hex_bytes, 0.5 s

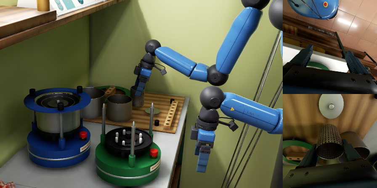R 11 605 1610, -28 96 -3, 10 0 -100, 68. L 225 619 1022, -6 100 0, -8 0 -100, 94. Base. Camera 719, 2 36 93, 100 -5 0

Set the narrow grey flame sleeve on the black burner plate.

83AD365837A780E6BB60F800800800800800800000800800800
